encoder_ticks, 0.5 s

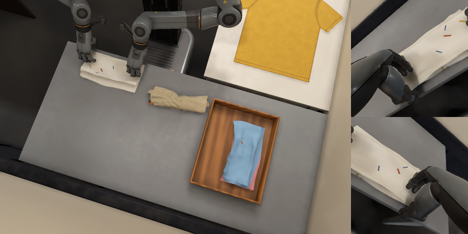R joints 57 68 -125 123 -13 -53 130, 362 -184 22, -8 7 -99, 100 -4 -8, 50, tips 17 13 124, 27 80 125, 6 80 125, -16 80 121. L joints 14 37 -76 113 -11 -72 86, 368 20 22, -8 -7 -99, -100 3 8, 50, tips 17 -14 123, 27 -80 125, 6 -80 125, -16 -80 121. Torso joints 768. Base. Camera 779 338 1165, -19 -6 -98, -28 96 0
2697,2826,630,3444,1899,1441,3531,50,17,13,124,27,80,125,6,80,125,-16,80,121,2209,2466,1183,3338,1927,1230,3031,50,17,-14,123,27,-80,125,6,-80,125,-16,-80,121,768,0,0,2048

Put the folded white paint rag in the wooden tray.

2683,2821,632,3438,1876,1428,3542,50,17,13,123,26,80,125,6,80,125,-16,80,121,2203,2465,1177,3336,1911,1229,3038,49,17,-14,124,27,-80,125,6,-80,125,-15,-80,121,768,0,0,2048
